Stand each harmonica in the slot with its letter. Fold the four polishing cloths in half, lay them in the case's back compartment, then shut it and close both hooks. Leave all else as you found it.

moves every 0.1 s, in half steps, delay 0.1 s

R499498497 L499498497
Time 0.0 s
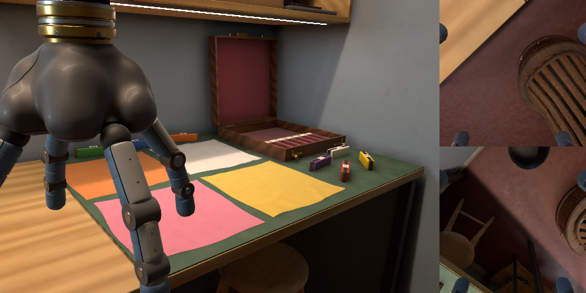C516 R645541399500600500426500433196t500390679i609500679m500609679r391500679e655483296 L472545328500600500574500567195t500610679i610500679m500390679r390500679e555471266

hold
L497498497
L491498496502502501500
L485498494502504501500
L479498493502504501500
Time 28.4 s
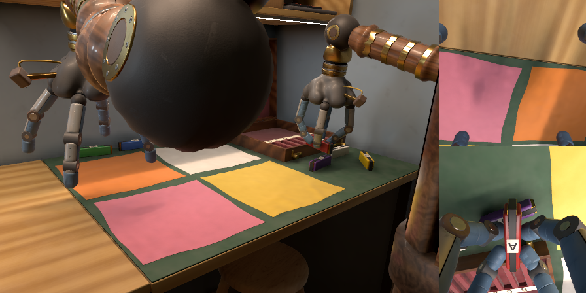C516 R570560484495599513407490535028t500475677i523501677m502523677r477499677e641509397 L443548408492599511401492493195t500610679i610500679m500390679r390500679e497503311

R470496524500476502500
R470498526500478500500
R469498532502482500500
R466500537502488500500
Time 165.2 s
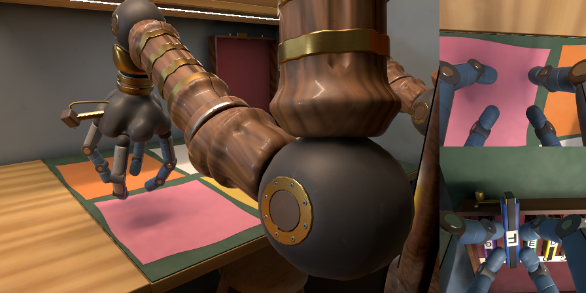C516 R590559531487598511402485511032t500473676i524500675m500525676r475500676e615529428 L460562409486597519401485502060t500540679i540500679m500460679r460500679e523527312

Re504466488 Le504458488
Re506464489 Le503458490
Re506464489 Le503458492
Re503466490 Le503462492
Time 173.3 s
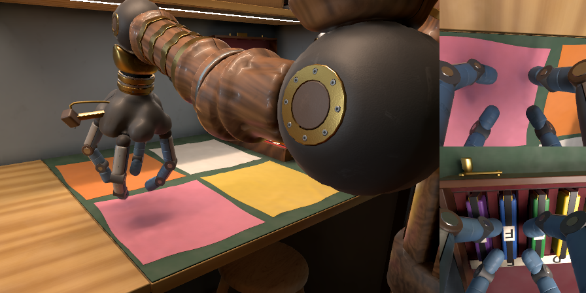C516 R582567542494600497401495515042t500469677i530501676m501530676r471500676e608507442 L460562409486597519401485502060t500540679i540500679m500460679r460500679e525509307

R503480492504500501500t500497502i504499502m500505502r495500502
R505482483510498502500t500496501m500505502r495500502 L502500500
R505484470512498502500t500497501i504500501m499504502r496500502 L508500501
R504486458514498502500 L516498504500502498500
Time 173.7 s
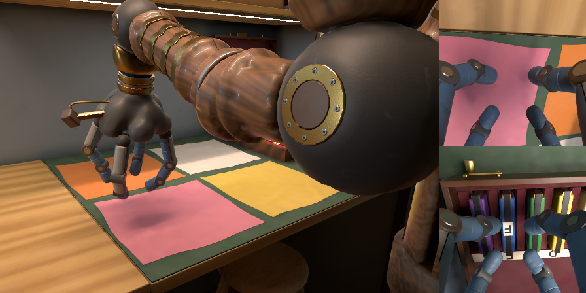C516 R582563540494600501401494514048t500466678i533500678m501533678r467500678e609509438 L460562409486597519401485502060t500540679i540500679m500460679r460500679e525509308

R504486450512498502500m500502501 L523498510499502496500i501500500m500499500
R503486444506498501500r499500500 L530500515499502496500
R499488439502500500500m500501500 L539500520497502493500t500501500i501500500r499500500
R494488436 L551500526497502493500m500499500
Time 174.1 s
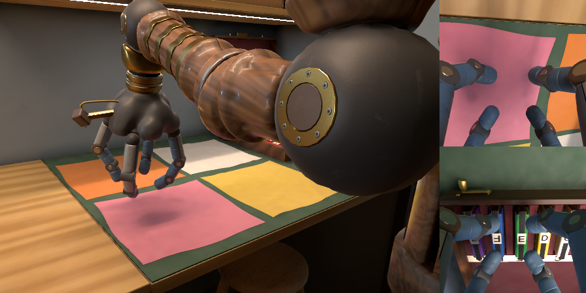C516 R583560530493599509401491512052t500464678i536500678m500535679r465500679e614513425 L465562411488597519401487503061t500540679i540500679m500460679r460500679e524509308

R488490435498500502500t500498501i502500501m500502500r498500501 L556500529497502491500t500502500i501500500m500499500r498500500
R478496434493498503500t500498500r498500500 L558498529497504491500
R472500433491498503500t500497500i503500500m500503500r497500500 L558498529497504491500i501500500m500499500
R468500432491500503500i502500500 L558500529497504491500i501500500m500499500r499500500
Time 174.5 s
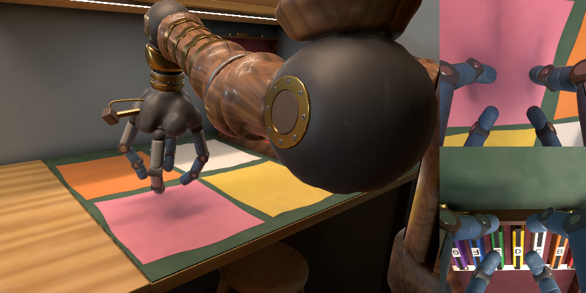C516 R580558515491599508401491512055t500463679i537500679m500537679r463500679e618515415 L477562417494598517400493506063t500542679i541500679m500459679r459500679e523510312

R464500432491500503500t500498500i503500500m500503500r497500500 L560500530498504490500t500501500i501500500m500498500r499500500
R462502431491500503500m500502500 L560500530498504490500i501500500m500499500
R462502431491500503500t500498500i503500500m500502500r498500500 L558500529497504491500t500501500i502500500m500499500r499500500
R462502431490498502500 L558500529497504491500r499500500
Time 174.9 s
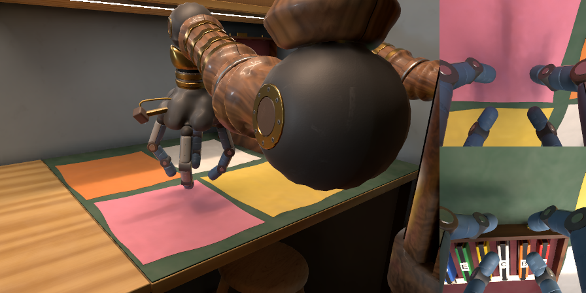C516 R572558500490599503401490513060t500460679i540500679m500540679r460500679e621516407 L490562424501599515400500508066t500543679i542500679m500457679r458500679e522512317

R464502434490498502500t500497500i502500500m500502500r497500500 L558500529500504490500t500501500m500499500r499500500
R464502434491500503500t500498500m500502500 L558500529500504490500m500499500r499500500
R464502434491500503500t500498500i502500500m500503500r497500500 L557500527497502491500t500501500i501500500m500498500r498500500
R464502434491498503500i502500500 L551502526497502493500t500501500r499500500
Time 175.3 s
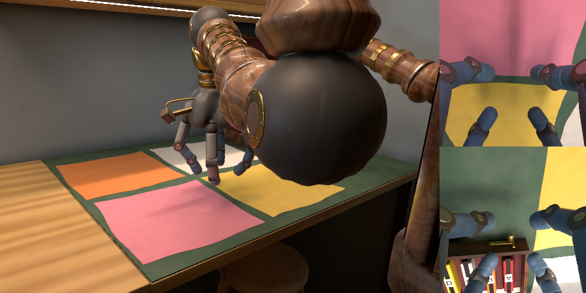C516 R563559485488599496401489513065t500457679i542500679m500542679r458500679e623516402 L503563431508599513401506511067t500544679i544500679m500457679r457500679e520513322

R465504436491498503500t500498500i502500500m500502500r498500500 L545506525499504494500m500499500
R468508443493500503500i502500500 L539510520499502494500
R473516451495500503500 L532512517
R478520460 L524512514500500498500
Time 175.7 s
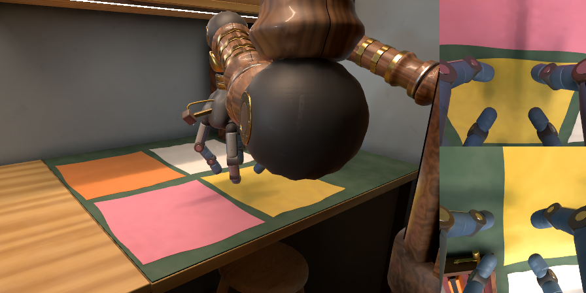C516 R555560472487599491402488513069t500456679i544500679m500544679r455500679e626516397 L514564437512599511401511513070t500544679i544500679m500455679r456500679e519514328

R482522471 L519512509
R486522476 L513510506
R489518482 L508506503
R494510489 L504502503
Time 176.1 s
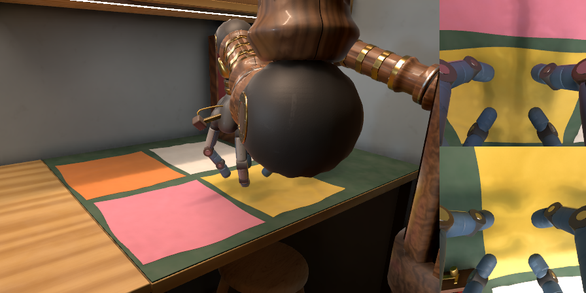C516 R551565464486599490402488513070t500455679i545500679m500544679r455500679e628515394 L518567439513599510402512513070t500544679i544500679m500455679r456500679e519515330

R497504493 L502502500
hold
hold
hold
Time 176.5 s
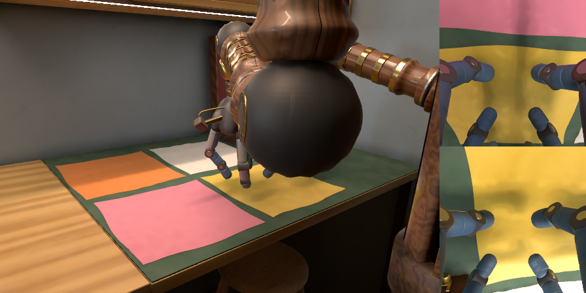C516 R550567463486599490402487513070t500455679i545500679m500544679r455500679e628515394 L518568440513599511402512513070t500544679i544500679m500455679r456500679e519515330

hold
hold
L498498498
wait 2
R502502498 L500502498
R502506498 L500506498
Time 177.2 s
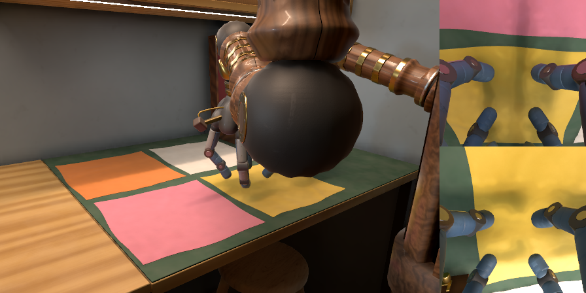C516 R550567463486598490402487513070t500455679i545500679m500544679r455500679e628515394 L518568440513599511402512513070t500544679i544500679m500455679r456500679e519515330

R502510498 L502510498
R503516496 L505516497
R503518496 L505518497
R503518496 L503516496
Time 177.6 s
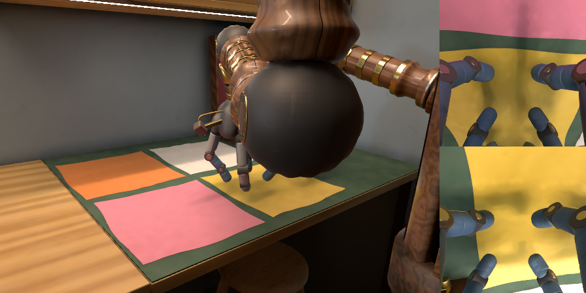C516 R550570463486598490402487513070t500455679i545500679m500544679r455500679e628515393 L518570440513599511402512513070t500544679i544500679m500455679r456500679e519514329

R503512496 L503512496
R502506498 L502506498
L500502498
hold
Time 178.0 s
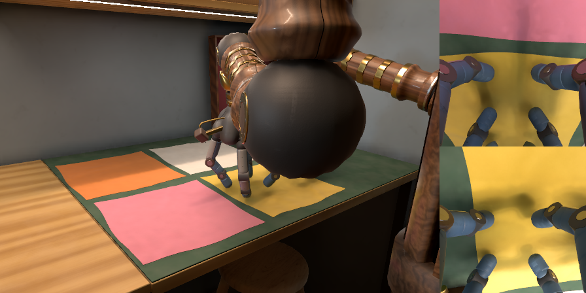C516 R550572463486598490402487513070t500455679i545500679m500544679r455500679e629515393 L519573439513599511402512513070t500544679i544500679m500455679r456500679e519514329

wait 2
R500500498
R498502498 L502502498
R498504498 L502504498
R500504498 L502504500
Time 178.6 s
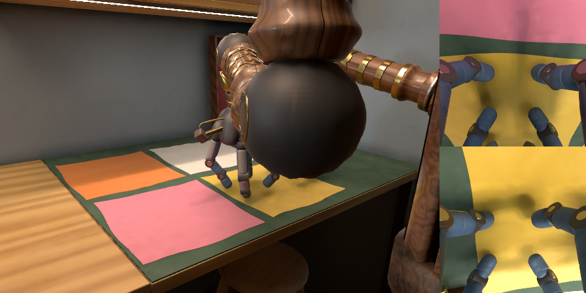C516 R550573463486598490402487513070t500455679i545500679m500544679r455500679e629515393 L519574439513599511402512513070t500544679i544500679m500455679r456500679e519514329

R500504498 L500504500
R500504498
R500504498 L502504500
R500504498
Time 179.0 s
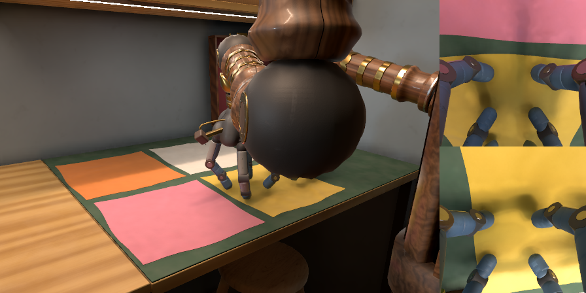C516 R550574463486598490402487513070t500455679i545500679m500544679r455500679e629515393 L519574439513599510402512513069t500544678i545500679m500455679r456500679e519514329

R500506498 Lt500501501
hold
hold
Rt500499501
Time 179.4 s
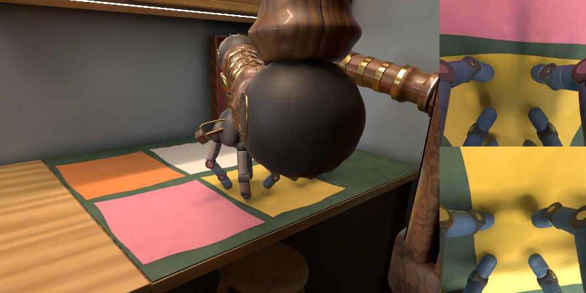C516 R550574462487599490402488513069t500456678i545500679m500544679r455500679e629515393 L519574439513599510401511513069t500544679i545500679m500455679r456500679e519514329

hold
Lt500502501
hold
Rt500502500i496500499m500495499r503500500 L500504498t500498500i497500500m500503499r504500499
R502504498t500508498i487500496m500487496r512500497 Lt500494498i491500497m500509497r510500497
Rt500515495i478500492m500478492r521500492 L498504498t500488496i482500494m500518494r518500494
R502504500t500520492i473500488m500473488r527500488 Lt500481492i475500489m500525489r525500489
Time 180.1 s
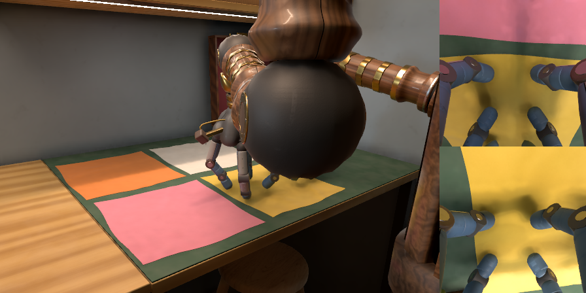C516 R550574462487599490402489513063t500457678i540500678m500540678r459500678e629515393 L519574439513599510401511513065t500542678i542500678m500458678r459500678e519514329

Rt500516494i479500491m500479491r521500491 L499500496t500487495i483500493m500518493r517500493
R500498498500500500500t500490505i515500507m500516507r486500507 L500498498t500493498i491500497m500510497
Lt500497501i497500501m500503501r503500501
Lt500497501i497500501m500503501r503500501
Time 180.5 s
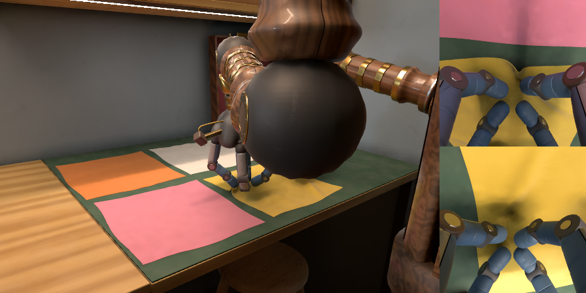C516 R550575463487599490402488513025t500474673i519500670m500518670r480500670e629515393 L518575439513599511402512513025t500525672i520500669m500481669r481500669e519514328

R502500498 Lt500496500i496500500m500503500r504500500
Rt500494502i503500501r496500501 Lt500495499i495500499m500505499r505500499
Rr496500502 Lt500511506i516500509m500483509r483500509
Rt500494503 L502500498t500518506i523500509m500476509r476500509
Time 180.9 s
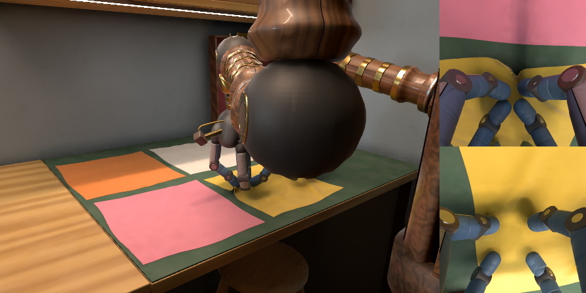C516 R550575463487599490402488513056t500464677i539500678m500539678r463500678e629515393 L518575439513599511402512513017t500521673i516500670m500485670r485500670e519514329

R502502498t500493503r496500502 Lt500517505r478500507
hold
Rt500493502r496500501 Lt500507501i506500501
Rr495500501 Li505501501
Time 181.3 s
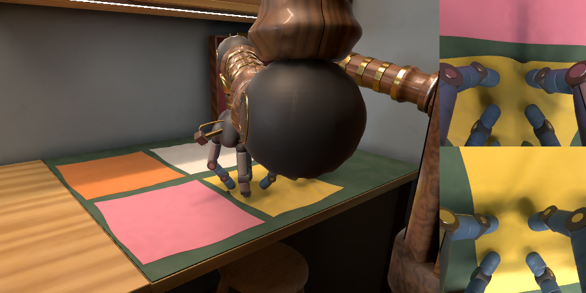C516 R550574463487599490402488513057t500463678i539500679m500539678r462500679e629515393 L519575439513599511402512513054t500536678i536500678m500462679r462500679e519514329

Rt500492502 Lt500506502i505501501
Lt500505502i505501501
Lt500505502i506501501
Rt500493503 Lt500505502i505500501
hold
Li504500502
Rr497499501 Lt500506503
R502506498 L500506498
Rr498499501 Lt500506502
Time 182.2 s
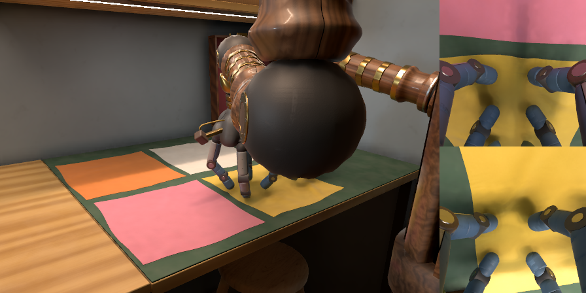C516 R550574463487599490402488513059t500461679i539500679m500539678r459500679e629515393 L519574439513599511401512513058t500539679i540500679m500461679r461500679e519514329

R504508499t500502501i496500500m500496500r503500500 L498506498t500498501i498500501m500505500r505500500
Rt500504500i495500500r505500500 Lt500495501i496500501m500506500r506500500
R506506501t500505500m500496500 L497506495t500495500i495500500m500506500r506500500
Rt500505500i495500500m500496500r505499500 Lt500494500i494501500m500506500r506500500
R504506503t500504500i495500500m500496500r505499500 L499508494t500493500i494501500m500506500r506500500
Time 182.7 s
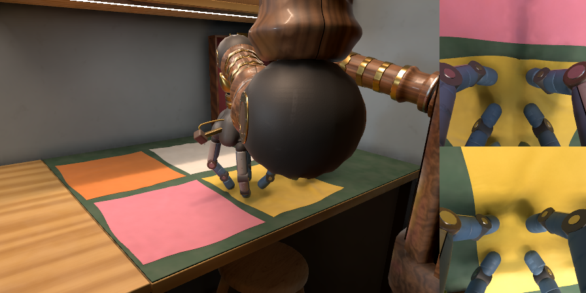C516 R551574463487599490401489513052t500465679i535500679m500536679r463501679e629515393 L518574439513599511401511513050t500535679i537499679m500466679r466500679e519514329

Rt500505500i495500500m500496500r505499500 Lt500494500i494501500m500506500r506500500
R502506500t500504500i495500500m500496500r505499500 L501506492t500494499i494501499m500506499r506500499
R504506501t500504500i495500500m500496500r505499500 L501508492t500493499i494501499m500506499r506500499
Rt500504500i495500500m500496500r505499500 Lt500494500i495501500m500506500r506500500
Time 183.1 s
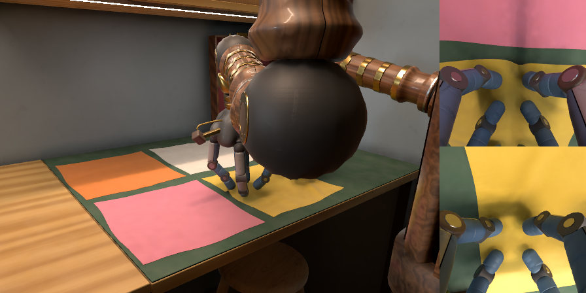C516 R551575463487599490401489513042t500469679i530500679m500531679r468501679e629515393 L517574439512599511401511513037t500529679i530499679m500473679r473500679e519514328

R502504502t500504500i495500500m500495500r505499500 L501506494t500495500i496500500m500505500r505500500
R504504503t500504500i495500500m500495500r505499500 Lt500495500i495500500m500505500r505500500
Rt500504500i495500500m500495500r505499500 L501508494t500495500i495500500m500506500r506500500
R502506500t500504501i494500500m500495500r505499500 L501506494t500495500i495500500m500505500r505500500
